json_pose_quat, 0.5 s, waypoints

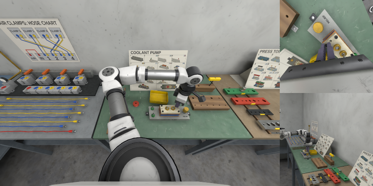R 575 -233 81, 0 0 -100, -86 51 -1, 7. Base. Head 0 49. Camera 248 0 562, 66 0 -75, 0 -100 0
{"arm": {"position": [0.575, -0.233, 0.081], "rotation": [0.000, -0.495, 0.869, -0.003], "gripper": 0.007}, "base": [0.000, 0.000, 0.000], "head": [0.001, 0.850]}

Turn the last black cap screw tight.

{"arm": {"rotation": [-0.001, 0.063, 0.998, -0.002], "gripper": 0.000}}
